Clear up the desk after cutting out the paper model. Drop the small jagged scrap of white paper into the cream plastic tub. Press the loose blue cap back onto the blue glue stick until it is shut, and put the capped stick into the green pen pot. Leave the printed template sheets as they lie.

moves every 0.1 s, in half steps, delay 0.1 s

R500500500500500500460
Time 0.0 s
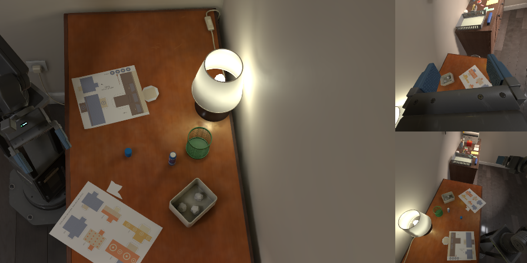C565 R446790358556537426418520447094

R516508496500500500460
R541522490501500503460
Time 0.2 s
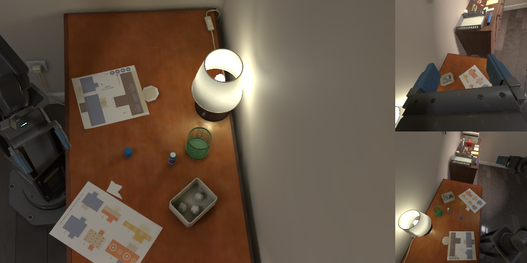C565 R446790358556537426418520447094

R556536489
R558544493502502504500
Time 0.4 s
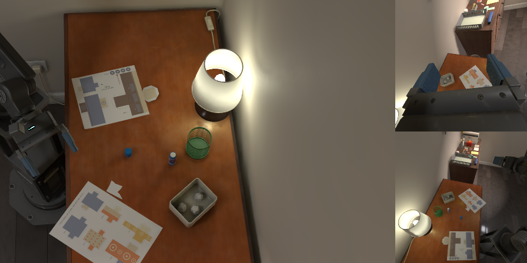C565 R451793357556538426417519447091

R556548496502502504460
R552550499501500505460
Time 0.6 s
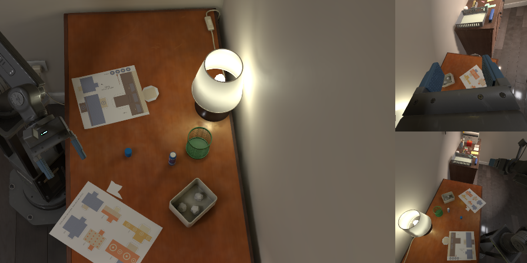C565 R457797356554539426416518448073

R543552502501500503465
R536552506501500503500
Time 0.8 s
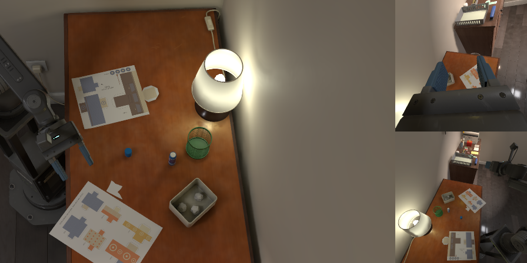C565 R462803356554541426416517448055

R535558507502500504500
R538572511503500507500
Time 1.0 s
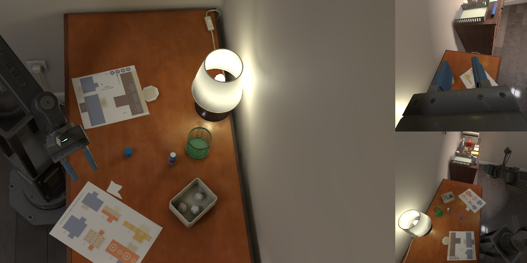C565 R466809357553542426416516449037

R539586516503500507500
R538598523503500507500
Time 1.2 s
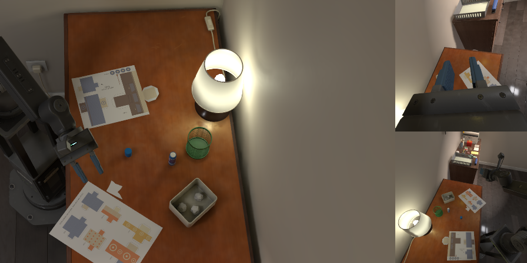C565 R470817358551544426415514449033

R530604527503502507500
R524606531503502507500
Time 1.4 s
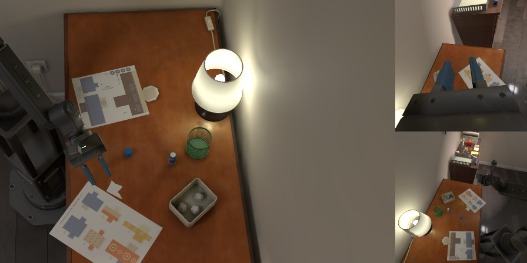C565 R474828360550546427415513450033

R517608534503502507500
R512608535502500508500
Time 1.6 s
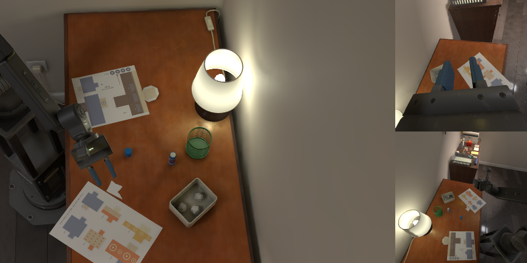C565 R476839364548548427414511451033

R506608536502500508500
R501608538504502509500
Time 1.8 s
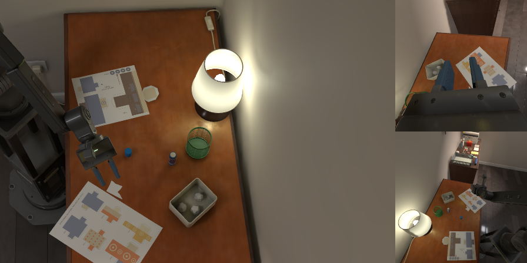C565 R477850367547550427413509451033

R500608539505502508500
R497608540503502507500
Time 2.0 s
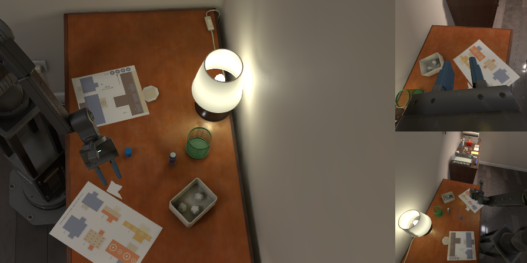C565 R477862372544552427413507452033

R494606541502502508500
R491606541504502509500
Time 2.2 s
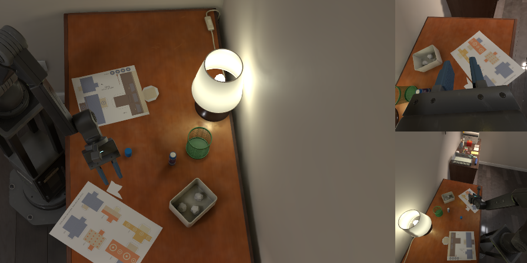C565 R477873376543554427412505452033

R489606542505500508500
R486606543503500507500
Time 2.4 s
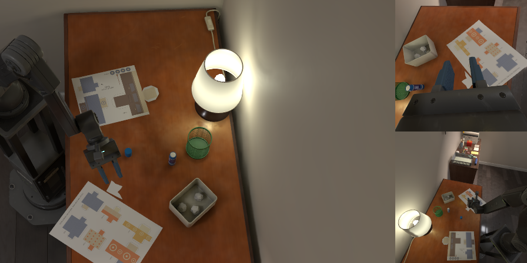C565 R476885380541556428412503453033

R486604543503502507500
R488598535501502505500
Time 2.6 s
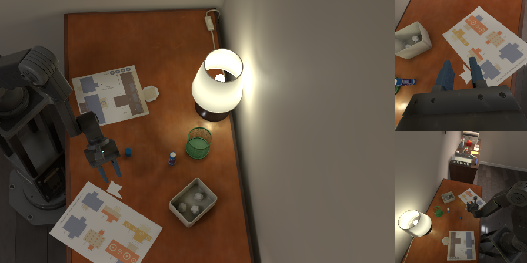C565 R474896385539557428412501453033

R491590527
R494574517
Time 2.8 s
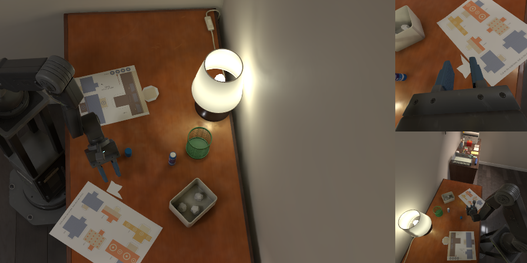C565 R473906388538558428411500454033

R496556511
R497532505
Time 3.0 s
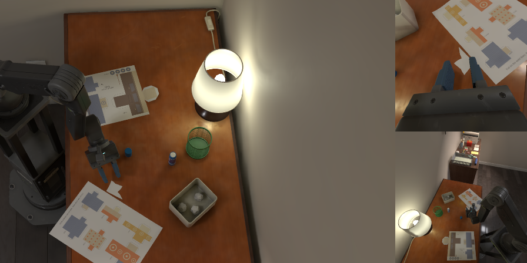C565 R473914390538558428411500454033

R499512502
hold
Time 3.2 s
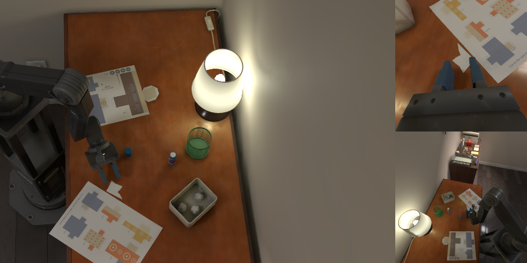C565 R472916391538558428411500454033

hold
R510504480
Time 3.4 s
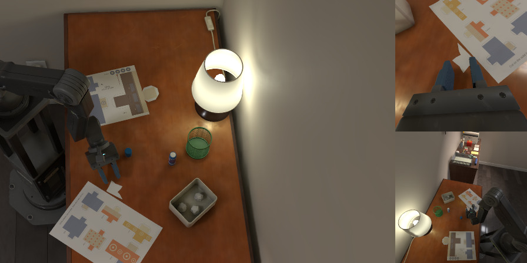C565 R472916391538558428411500454033

R521510461
R521518461502500501500
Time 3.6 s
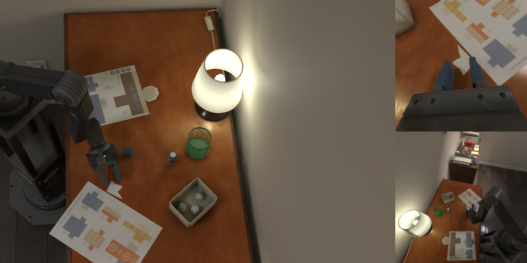C565 R474917388538558428411500454033

R515520472
R508518484
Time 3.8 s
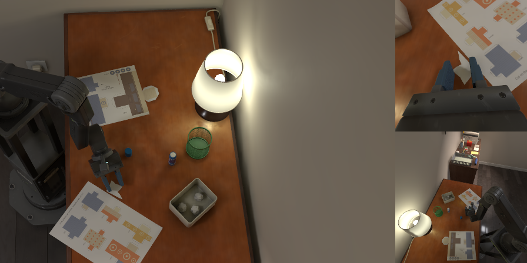C565 R476919384537559428411500454033

R504514493
R501510498
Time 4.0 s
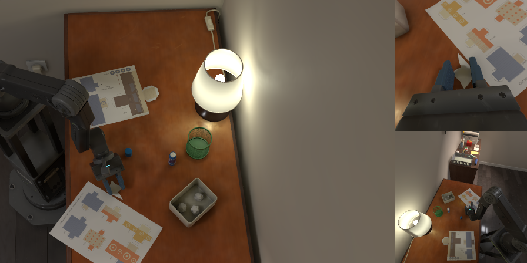C565 R477920383538559428411500454033

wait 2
R500510500502500501490
R500508500502500501490
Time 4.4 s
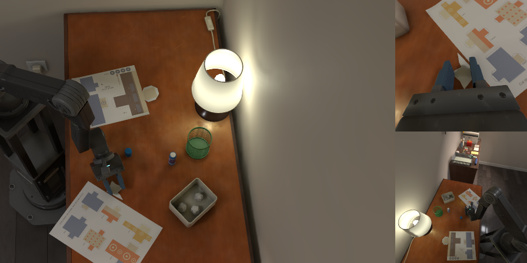C565 R477920382537559428411500454033

R500506500503500499490
R500504500501498498490
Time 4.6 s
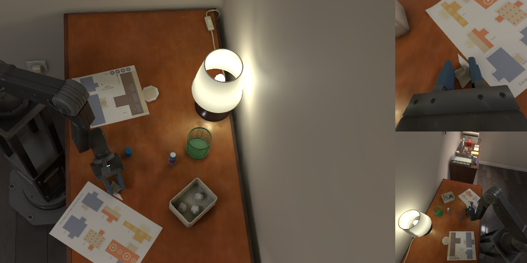C565 R477920382537559428411500454026

R500504500500498500490
R500504500502500501490
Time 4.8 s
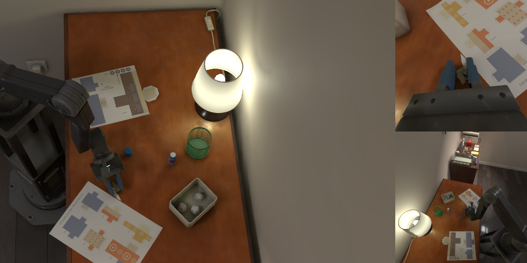C565 R477920382538558428412500453023

R500506500502500501490
R499506502500500500491
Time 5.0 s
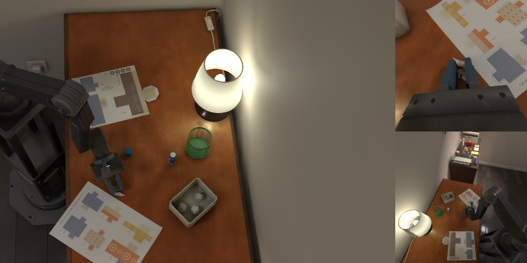C565 R477920382538559428412500453014

R499506502500500500493
R499506502502500501495
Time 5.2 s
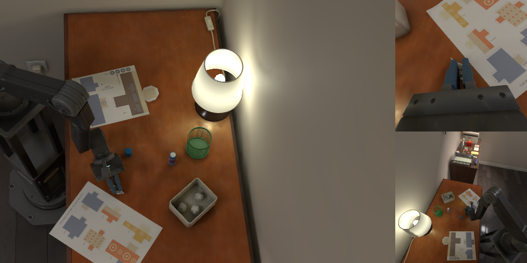C565 R477920382538558428412500453008

hold
hold
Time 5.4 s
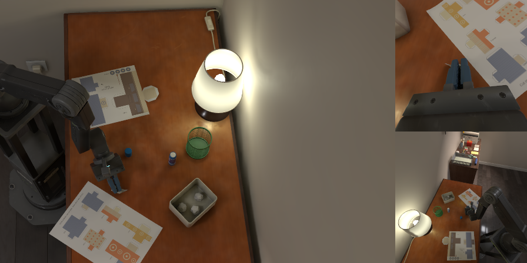C565 R477920382538558428412500453003

hold
R497504501
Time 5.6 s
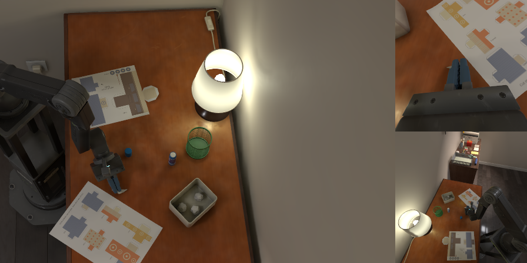C565 R477920382538558428412500453002

hold
R497506501
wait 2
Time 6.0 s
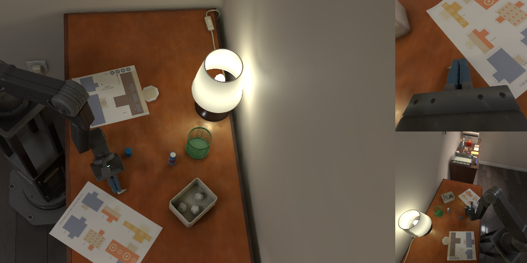C565 R477920382538558428412500453002

hold
hold
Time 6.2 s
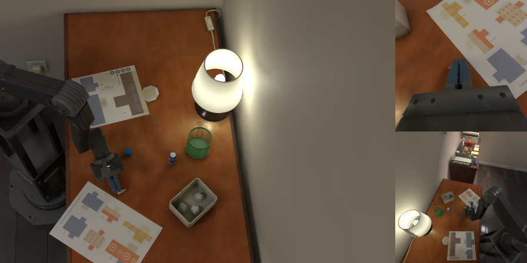C565 R477920382538558428412500453002

hold
hold
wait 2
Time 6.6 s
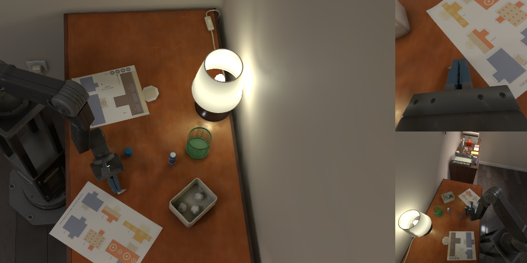C565 R477920382538558428412500453002

hold
hold
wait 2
